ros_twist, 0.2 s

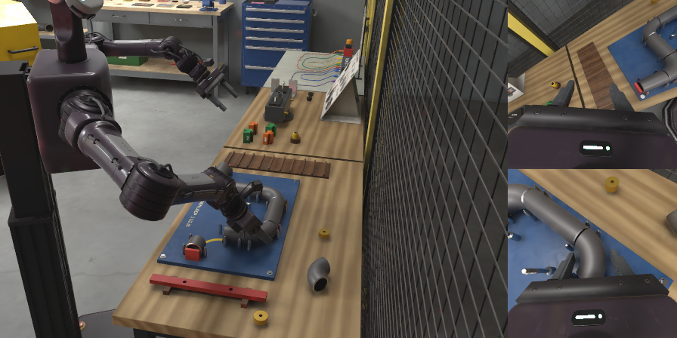R 504 -226 30, 59 15 -79, 24 -97 0, 67. L 556 333 237, 66 -39 -64, -73 -55 -42, 67. Base. Camera 132 -1311 818, 27 85 -45, 96 -29 2

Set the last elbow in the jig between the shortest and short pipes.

right_twist: {linear: {x: 0.003, y: -0.008, z: 0.133}, angular: {x: -0.01, y: 0.01, z: 0.02}}
right_gripper: {position: 0.067}
left_twist: {linear: {x: 0.000, y: 0.000, z: 0.000}, angular: {x: 0.00, y: 0.00, z: 0.00}}
left_gripper: {position: 0.067}
cmd_vel: {linear: {x: 0.000, y: 0.000}, angular: {z: 0.00}}
